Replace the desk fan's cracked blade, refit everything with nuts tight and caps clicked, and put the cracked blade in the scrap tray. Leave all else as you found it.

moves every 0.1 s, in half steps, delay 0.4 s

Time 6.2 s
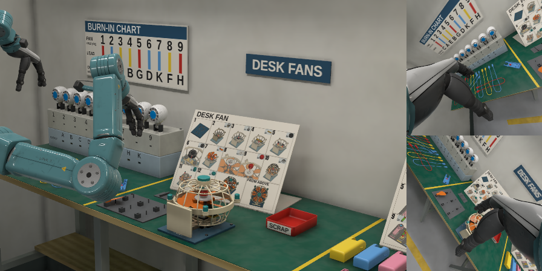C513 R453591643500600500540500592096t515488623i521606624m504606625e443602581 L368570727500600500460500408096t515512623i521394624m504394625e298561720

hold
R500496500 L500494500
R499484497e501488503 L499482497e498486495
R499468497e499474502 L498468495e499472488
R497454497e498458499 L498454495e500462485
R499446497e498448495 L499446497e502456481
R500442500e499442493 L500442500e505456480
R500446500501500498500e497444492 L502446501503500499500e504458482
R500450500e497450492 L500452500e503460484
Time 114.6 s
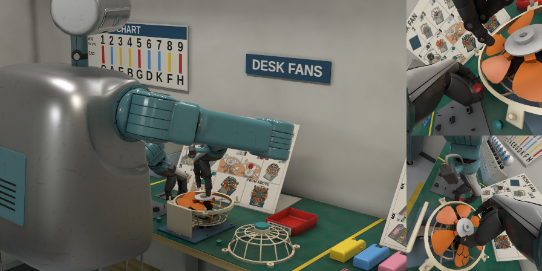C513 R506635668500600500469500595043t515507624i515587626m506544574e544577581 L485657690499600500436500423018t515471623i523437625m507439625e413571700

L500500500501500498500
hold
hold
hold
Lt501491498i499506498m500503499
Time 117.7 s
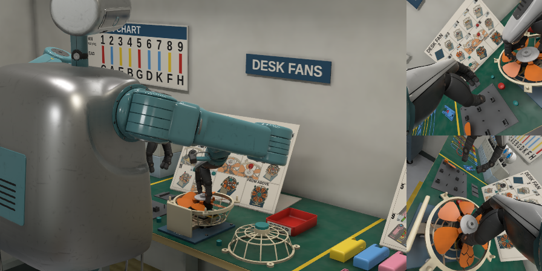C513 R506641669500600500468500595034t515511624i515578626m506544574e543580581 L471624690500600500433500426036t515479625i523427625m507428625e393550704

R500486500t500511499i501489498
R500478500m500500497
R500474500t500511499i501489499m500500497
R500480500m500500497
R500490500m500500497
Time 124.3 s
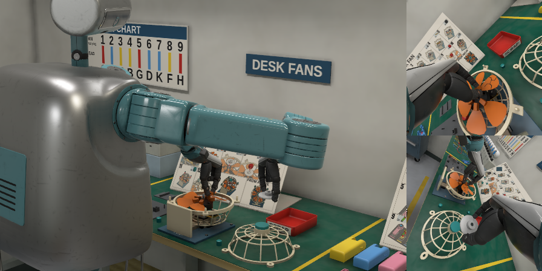C513 R549623623500600500469500595032t514513624i515575625m506545563e552567530 L511636664500600500433500425000t515464624i516443626m506456566e439562687

L438490549501438498500e479502517
L435512552501438498500e480514515
L433526551501438498500
L434534549501438498500
L437538546503438499500
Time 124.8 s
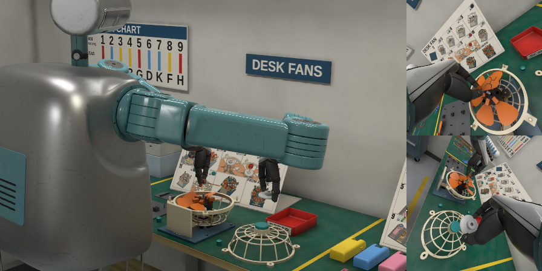C513 R548623623500600500469500595032t516513625i515575625m506545563e552567530 L502628671503600500470501405000t515464624i516443626m506455563e437558689

L441542548503438499500
L442544546503440499500e479532508
L443546544503440499500e480532506
L445550543503440499500e480536504
L449552541503440499500e481540503
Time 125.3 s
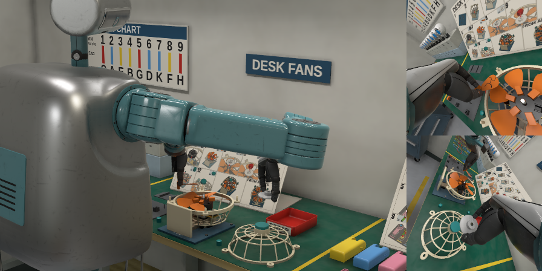C513 R549623623500600500469500595032t516513625i515575625m506545563e552567530 L485637684504600503525502403000t515464624i516443626m506455563e430566692

L457548533503448499500e485534500
L468540523502458501500
L483524512502476501500
L496510505
hold
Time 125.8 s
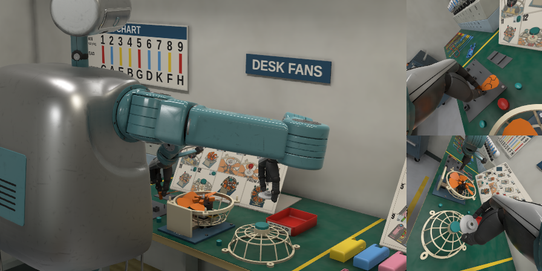C513 R549623623500600500469500595032t516513625i515575625m506545563e552567530 L472649695503600507571503429000t515464624i516443626m506455563e425575694

hold
hold
L503504497499500502500
L503508497
L503514497499500502500
L500516500
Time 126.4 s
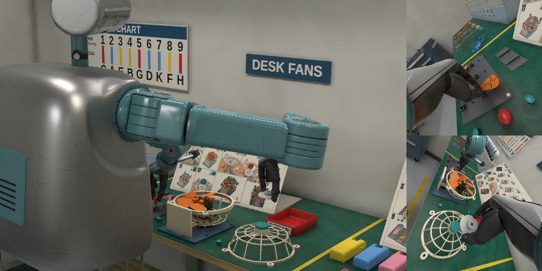C513 R549623623500600500469500595032t516513625i515575625m506545563e552567530 L469653697502600508578503437000t515464624i516443626m506455563e425578693

L500518500
L500516500
Rt499512499 L501512498t503488496
hold
L500500500
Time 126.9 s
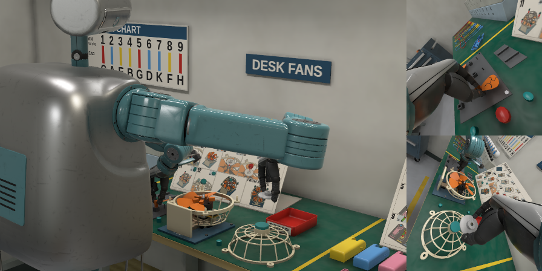C513 R548623623500600500469500595032t516513625i515575625m506545563e552567530 L470656697501600507578504437000t515464624i516443626m506455563e426580691

hold
hold
Lt501494498i501506498
Lt499500500i500501500
Lt500501500i500499500
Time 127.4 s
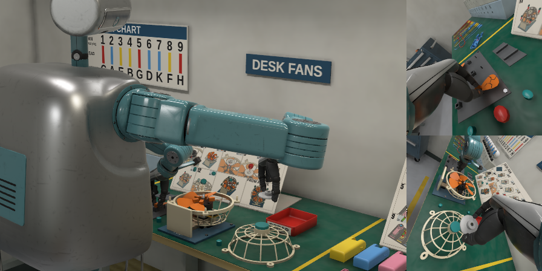C513 R548623623500600500469500595032t514513625i515575625m506545563e552567530 L470657697501600507578504437000t516464624i517443626m506455563e426581691

Lt500501500i500498500
Lt501502500i500498500
Rt501512499 Lt501503500i500497500
Lt500503500
Lt499501500i499498500m500501504
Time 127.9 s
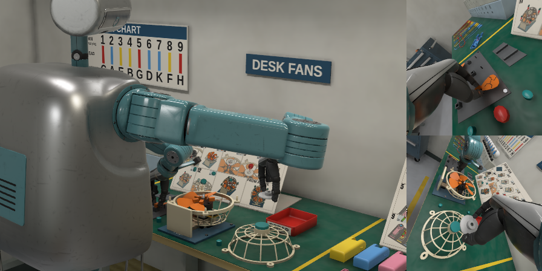C513 R549623623500600500469500595032t514513625i515575625m506545563e552567530 L470657697501600507578504437003t516466624i516441626m506455563e426581691

hold
Li499500499m500501508
L500496500m500500505
L500490500m500500504
L500482500m500500502
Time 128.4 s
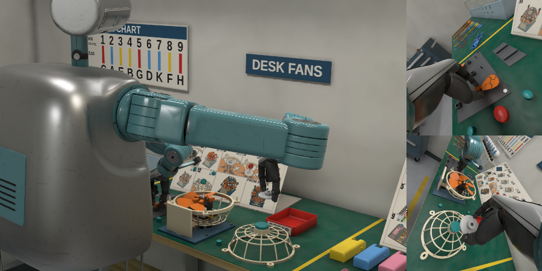C513 R549623623500600500469500595032t515513625i515575625m506545563e552567530 L470657697501600507578504437006t516468624i516438626m506456565e426581691

L500476500m500500502
L489472504m500500502
L470474508497502501500m500500502
L444482517496504500500m500500502
L422492522496504500500e427480535
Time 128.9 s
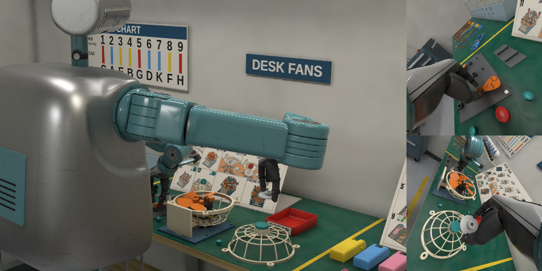C513 R549623623500600500469500595032t515513625i515575625m506545563e552567530 L470654697501600507578504437006t516468624i516438625m506456572e426579692

L407498526496504500500e415478534
L400500527495504502500
L400502527495504502500
L404506527495504502500
L417506524
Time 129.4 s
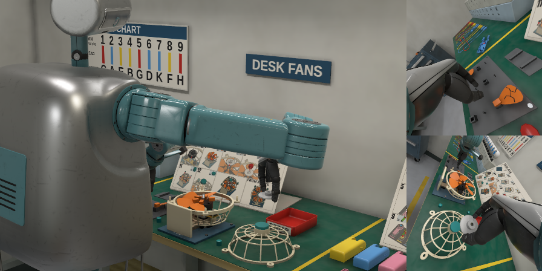C513 R549623623500600500469500595032t515513625i515575625m506545563e552567530 L455650701501600505576502435006t516468624i515438625m507456574e411574700

Rt502512499i501490499 L435506517497502501500
L458504510497502501500
L480502504
hold
hold
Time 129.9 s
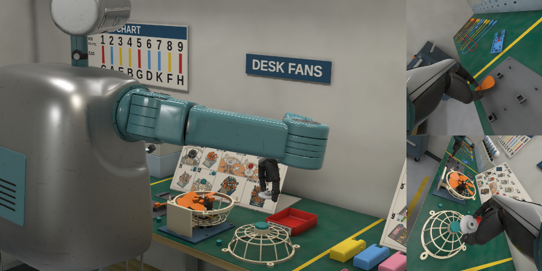C513 R548623623500600500469500595032t515513625i515575625m506545563e552567530 L432651707500600501574500432006t516468624i515438625m507456574e388572703

L504512502500498500500
L504524500e515506500
L504528500500498500500
L502524501
L500514500
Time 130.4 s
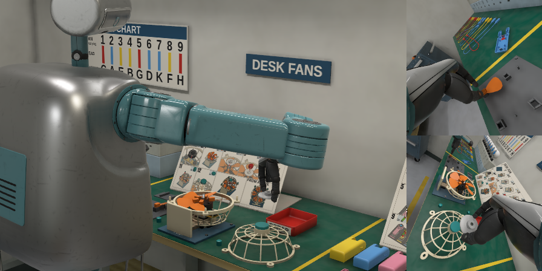C513 R549623623500600500469500595032t516514625i515576626m506545563e552567530 L430652708500600500574500432006t516468624i515438625m507456574e386572703

hold
Rt500511498 L501500498
Lt499495500i500504500
L500500500
Lt500495500
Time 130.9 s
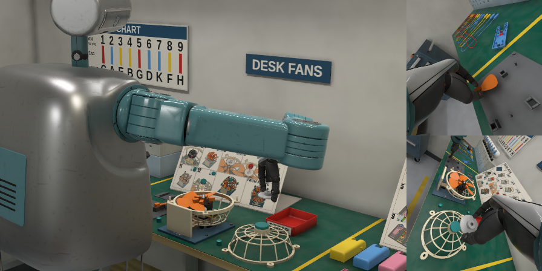C513 R548623623500600500469500595032t516514625i515576626m506545563e552567530 L430657708500600500574500433006t516468624i515438625m507456574e388573703

Lt500498500i500501500
Lt501495498i501504498
Lt501491497i502509497m500500497
Lt501488496i502512496
Lt501489496m500500497
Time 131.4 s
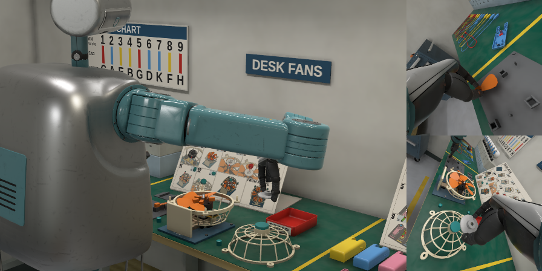C513 R549623623500600500469500595031t516514624i515576626m506545563e552567530 L430657708500600500574500433001t515464625i516441626m507456574e388573702

Lm500500497
Lm500500497
Rt499510499i502488498 L500494500m500500497
L500484500
L500474500m500500497
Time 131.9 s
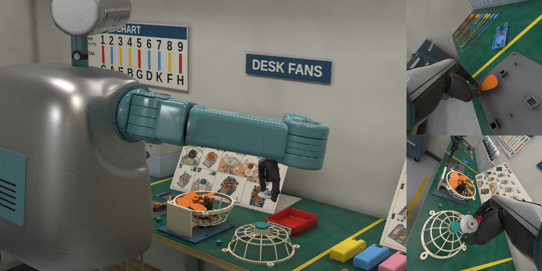C513 R549623623500600500469500595031t516514624i515576626m506545563e552567530 L430657708500600500574500433000t515463624i516442625m507456570e388573702

L500468500
L500474500
L500486500m500500497
hold
hold
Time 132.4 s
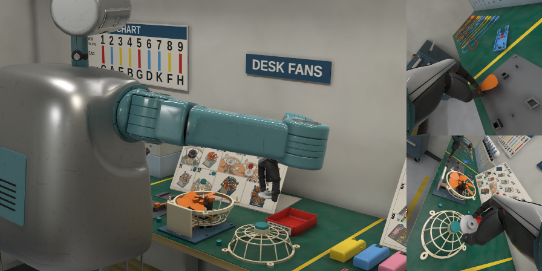C513 R549623623500600500469500595032t515514624i516575626m506545563e552567530 L430652708500600500574500433000t515463624i516442625m507456566e387571703

hold
L518492490500510500500
L538484480500520500500
L561474468500532500500e545488503
L575468459502542501500e558484502
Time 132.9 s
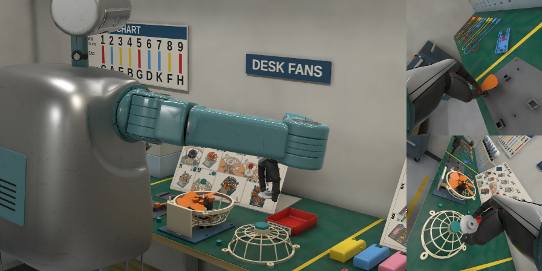C513 R549623623500600500469500595032t515514624i516575626m506545563e552567530 L430650708500600500574500433000t515463624i516442625m507456563e386571703

Rt501511499i500489498 L584464455502548501500e564484498
L589464453500548500500e566484495
L589464453501548498500e568484491
L590466451501550498500e567484488
L590468451500550500500e563482487
